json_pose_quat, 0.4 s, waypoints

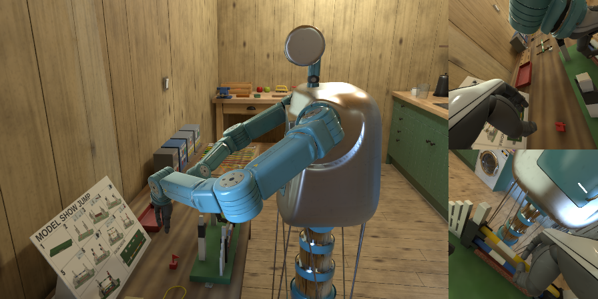R 319 42 95, 0 -1 -100, -100 2 0, 1, tips 18 34 107, 19 57 108, 6 44 63. L 512 186 162, 0 0 -100, -52 85 0, 33, tips 16 -23 125, 21 -70 126, 4 -70 126. Base. Camera 184 1132 725, 13 -95 -30, -99 -13 -1
{"right": {"position": [0.319, 0.042, 0.095], "rotation": [0.002, 0.698, -0.716, 0.005], "gripper": 0.001, "thumb": [0.018, 0.034, 0.107], "index": [0.019, 0.057, 0.108], "middle": [0.006, 0.044, 0.063]}, "left": {"position": [0.512, 0.186, 0.162], "rotation": [0.001, 0.272, -0.962, 0.000], "gripper": 0.033, "thumb": [0.016, -0.023, 0.125], "index": [0.021, -0.070, 0.126], "middle": [0.004, -0.070, 0.126]}, "base": [0.000, 0.000, 0.000]}

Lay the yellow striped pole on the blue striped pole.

{"right": {"position": [0.319, 0.042, 0.096], "rotation": [0.000, 0.698, -0.716, 0.002], "gripper": 0.009, "thumb": [0.018, 0.028, 0.107], "index": [0.018, 0.064, 0.108], "middle": [0.006, 0.044, 0.066]}, "left": {"rotation": [0.000, 0.274, -0.962, 0.001], "gripper": 0.032}}
